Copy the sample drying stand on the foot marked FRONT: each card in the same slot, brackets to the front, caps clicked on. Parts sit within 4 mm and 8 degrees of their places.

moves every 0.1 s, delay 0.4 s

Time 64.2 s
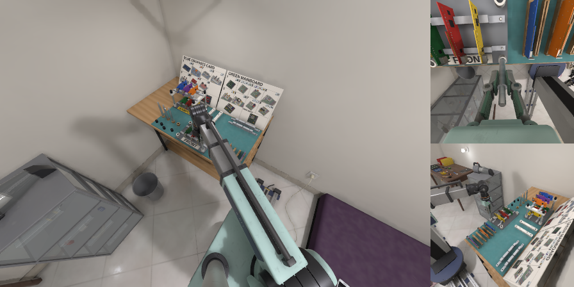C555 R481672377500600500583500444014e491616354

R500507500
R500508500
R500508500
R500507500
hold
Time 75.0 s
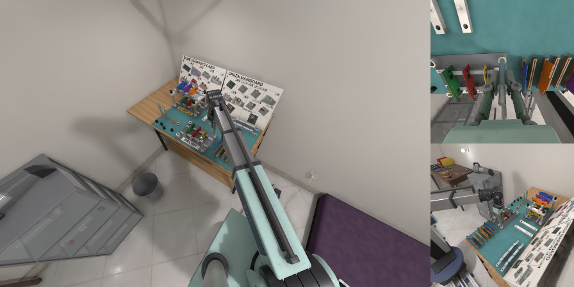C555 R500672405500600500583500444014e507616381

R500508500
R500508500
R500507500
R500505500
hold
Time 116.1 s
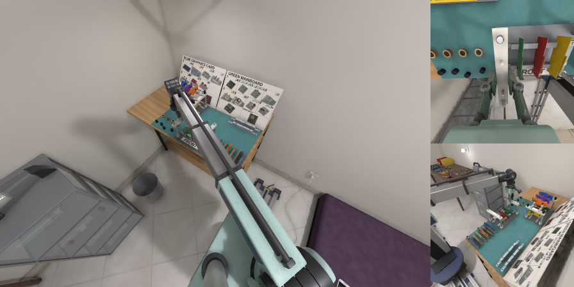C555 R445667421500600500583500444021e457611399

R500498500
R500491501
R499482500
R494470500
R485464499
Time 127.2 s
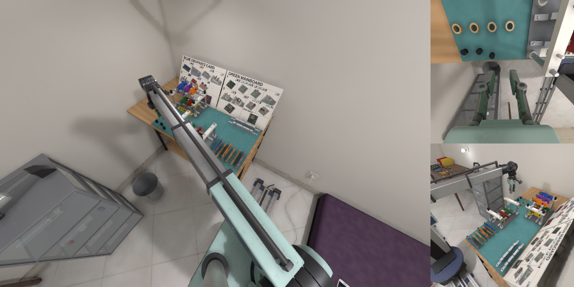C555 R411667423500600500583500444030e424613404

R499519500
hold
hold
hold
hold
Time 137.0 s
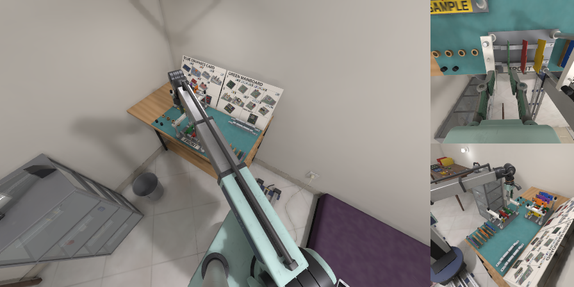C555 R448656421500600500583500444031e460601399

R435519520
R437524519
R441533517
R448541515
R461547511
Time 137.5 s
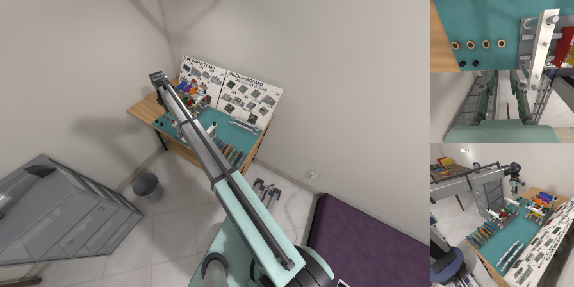C555 R422663429500600500583500444031e435607408

R474549507
R487541504
R495532502
R498519501
hold
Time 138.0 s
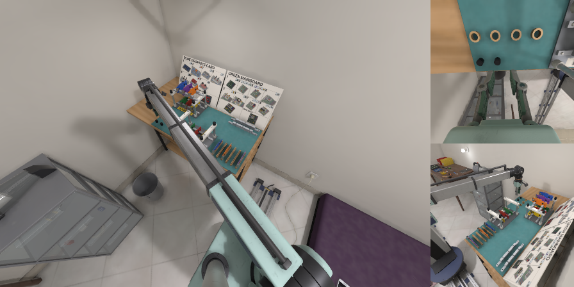C555 R402678435500600500583500444031e416621415

hold
hold
hold
R500504500
R500509500
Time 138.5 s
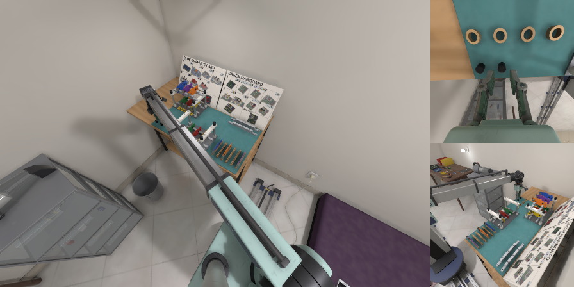C555 R401687436500600500583500444031e415629416

R500513500
R500515500
R500515500
R500515500
R499515500
R499514500
R500510500
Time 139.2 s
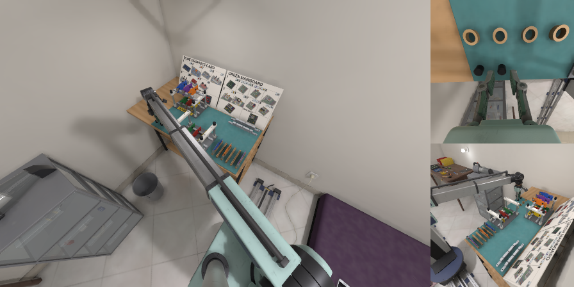C555 R401691436500600500583500444031e415633415

R500505500
hold
hold
R500500500500500500486
hold
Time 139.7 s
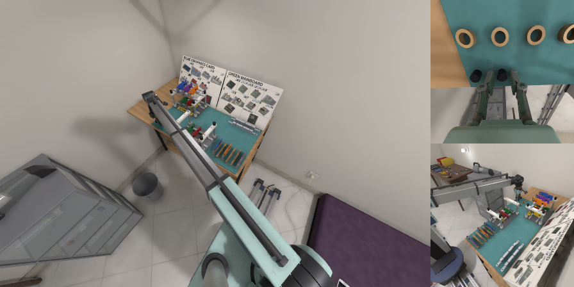C555 R400696436500600500583500444031e415638416

hold
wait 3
R500498500
R501490500
R504479500500500500496
R516466500
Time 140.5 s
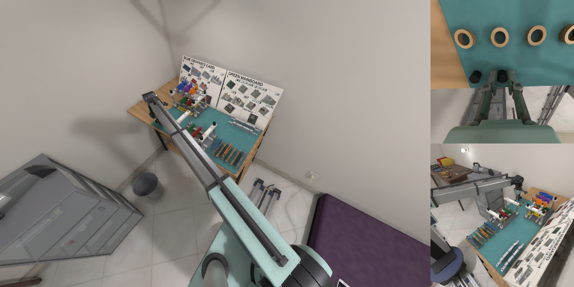C555 R400696436500600500583500444019e415638416

R530456500
R544452500
R553450500
R557453499
R558454499
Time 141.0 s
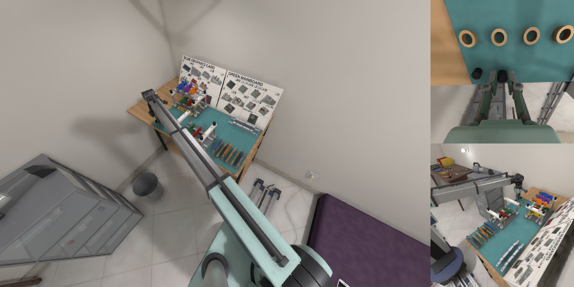C555 R404688436500600500583500444019e419630415

R559456499
R560456500
R561457500
R561459500
R558470499
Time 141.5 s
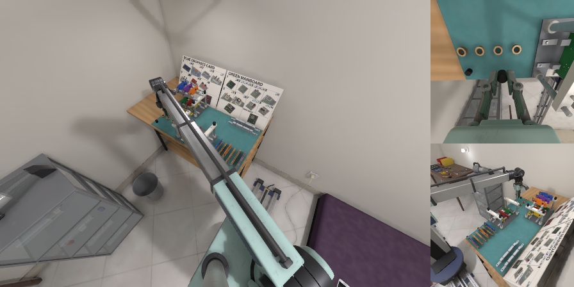C555 R424670435499600500583500444019e439612414

R552482500
R535500500
R519511500
R506513500
hold
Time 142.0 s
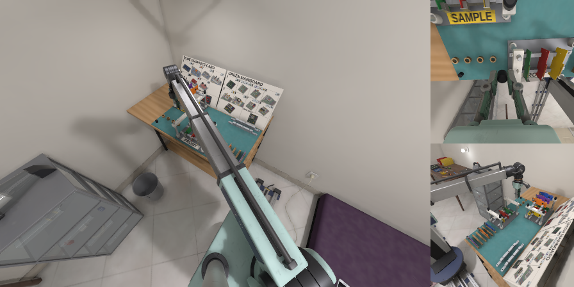C555 R448654435499600500583500444019e461599412

hold
R500501500
hold
hold
R500501500500500500490
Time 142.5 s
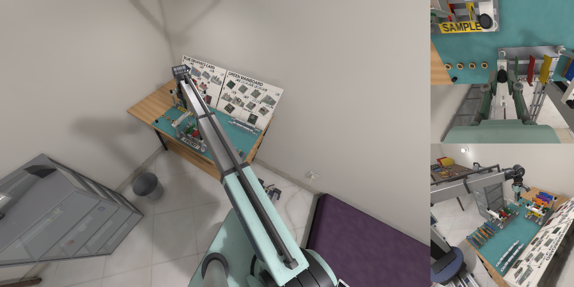C555 R455657435500600500583500444019e466602412

R499502501
R499504501
R499506501
R500507501
R500508500
R500508500
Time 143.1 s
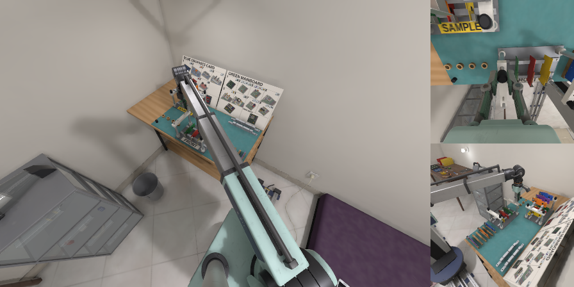C555 R455658435500600500583500444019e465603413

R500508500
R500508500
R500508500
R500506500
R500504500
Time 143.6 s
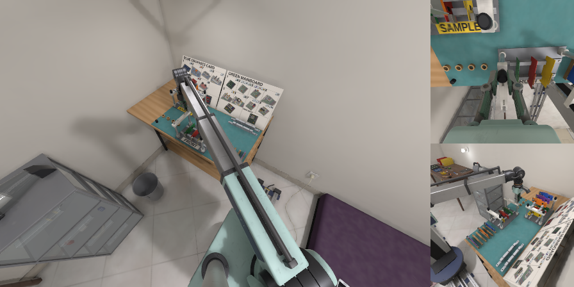C555 R455661435500600500583500444019e465605413

hold
hold
hold
hold
R500506500
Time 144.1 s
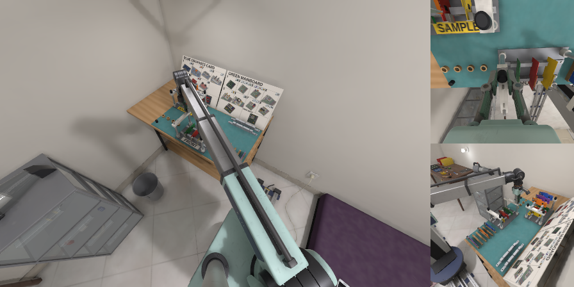C555 R455663435500600500583500444019e465607413

R500510500
hold
R500510501
R500509501500500500500
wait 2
R499505501500500500511
R499501501
hold
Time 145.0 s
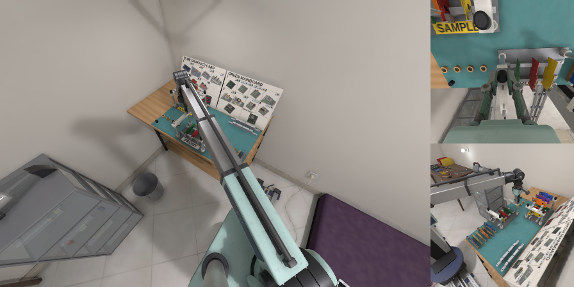C555 R455663435500600500583500444019e465608413

R500494499
R501487499
R499480500500499500500
R495467501501493499500
R487461502501487499500
R472469504502481499500
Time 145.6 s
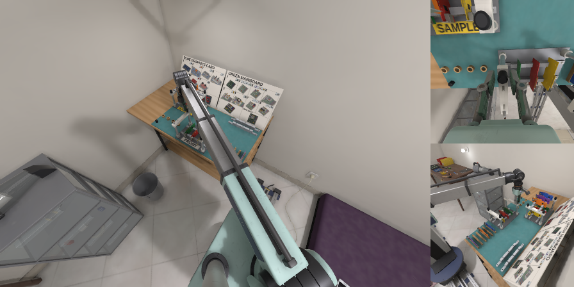C555 R455663435500600500583500444030e465607412

R459484505502477499500
R450502506503476499500
R447514506503475499500
R447522506503475499500
R448526506503475499500
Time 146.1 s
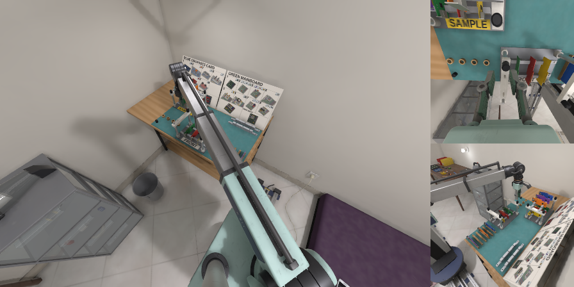C555 R450651436501600502590500456030e459597413

R448528506504475500500
R449528506504475500500
R449527505504475501500
R450527505503475500500
R449527506503475501500
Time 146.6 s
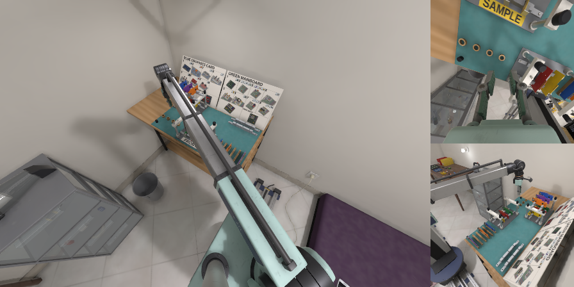C555 R427658439501600506600500493030e439603414

R450528506503475501500
R451530506503476501500
R453532505503476501500
R458533504503477502500
R466533503502480502500
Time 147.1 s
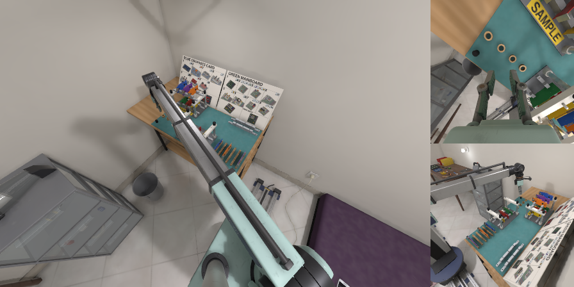C555 R408668441498599510597500525030e422613415

R478531502502485502500
R489524501501491501500
R496516500
R499508500500498500500
hold
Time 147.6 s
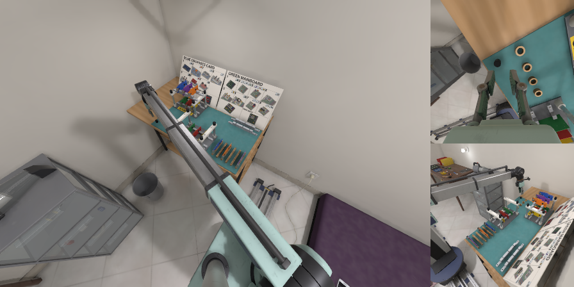C555 R391681443492599512584500554030e410626416

hold
hold
R501505500
R501509500
R501513500
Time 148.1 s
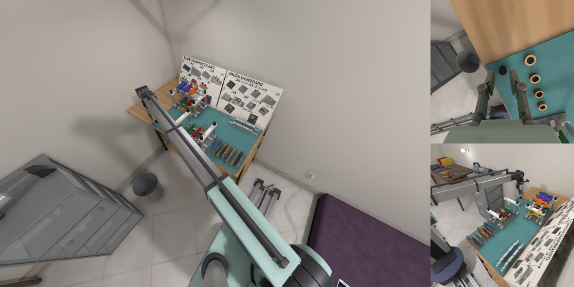C555 R389687443491599513581500559030e409629416

R500514501
R500515501
R500516501
R500516500
R500514500
R500509500
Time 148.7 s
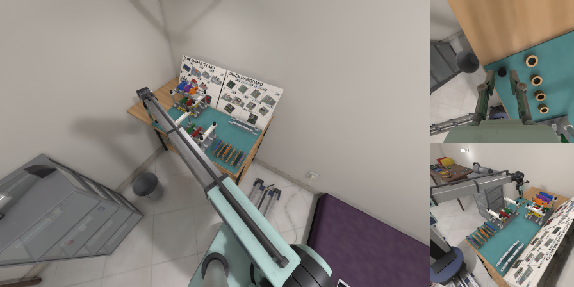C555 R390691443491599513581500559030e409633416

hold
R500501500
hold
hold
R500500500500500500487
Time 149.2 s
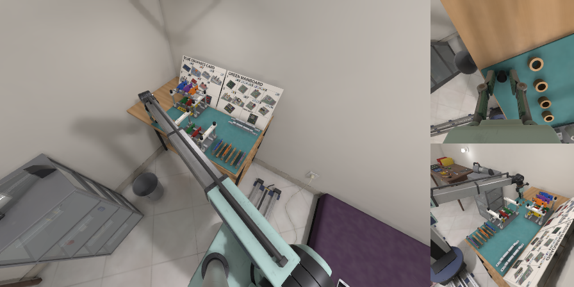C555 R390696444491599513581500559030e409638416

hold
hold
hold
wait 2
R500496500500501500497
R501488499500502500500
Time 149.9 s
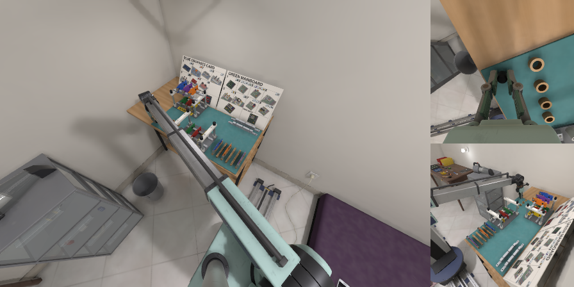C555 R390696444491599513581500559019e410638416

R505478496500507500500
R511469491500513500500
R519465486500519500500
R526464481500522500500
R530465478500524500500
R533467475500524500500
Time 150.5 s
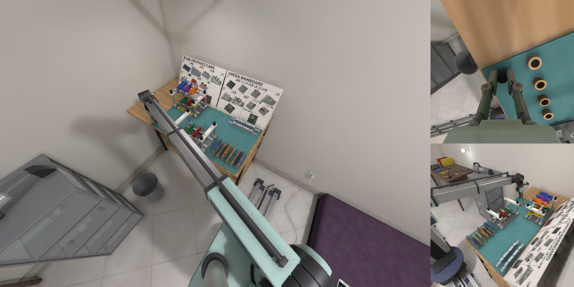C555 R391690442492599513584500554019e410633415

R533469474500525500500
R534469474500525500500
R534469474500525500500
R535470474500524500500
R535470474500524500500
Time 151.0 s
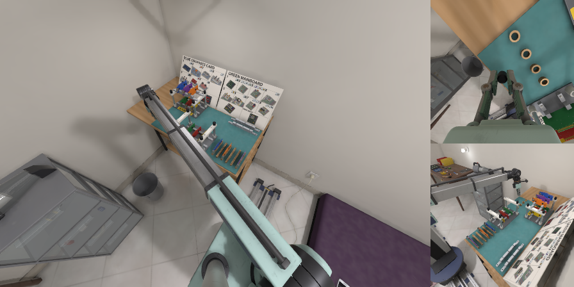C555 R401678435496599515596500528019e419620405

R535471473500524500500
R534471473500524500500
R534471473500525499500
R535471473500525499500
R536473473499525500500
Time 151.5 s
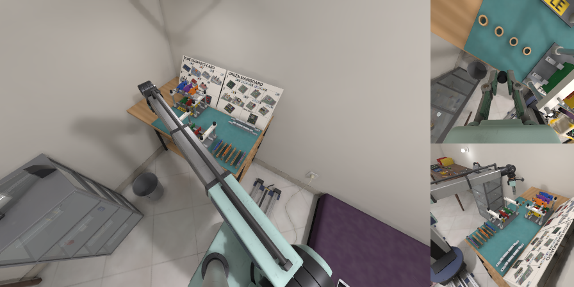C555 R415665424501599516600500493019e430609394

R535480474500523500500
R532491476500521500500
R524503482500517500500
R514512489
R506514496
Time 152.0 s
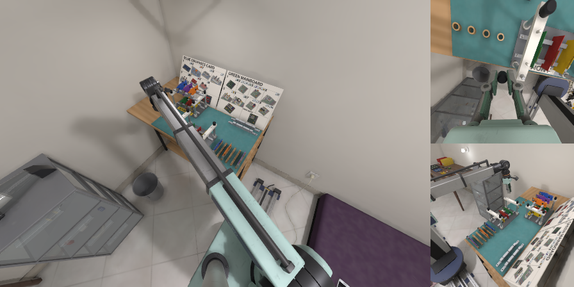C555 R430653412506599514590500457019e441599383

R501511499
hold
hold
hold
R500501500500500499491
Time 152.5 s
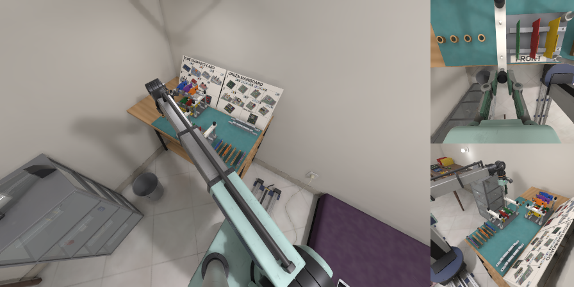C555 R436656407508599513583501444019e446602379

R500502500500500500491
R500504500500500500491
R500505500
R500506500
R500507500
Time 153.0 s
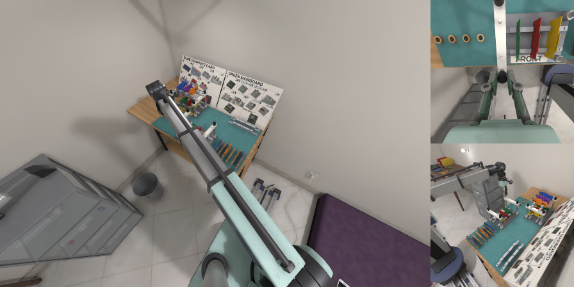C555 R436657407509599513583500444018e445603379

R500508500
R500508500
R500507500
R500507500
R500507500
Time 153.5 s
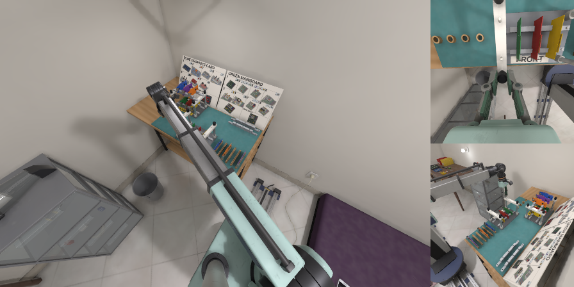C555 R436659407509599513583500444018e446605379

hold
hold
hold
R500502500
R500506500
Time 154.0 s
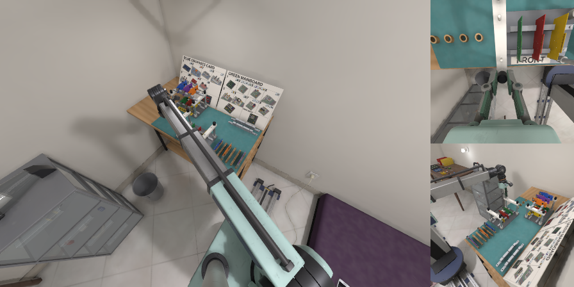C555 R436662407509599513583500444018e446607379

R500510500
hold
hold
R500509501
hold
R500509501499500499500
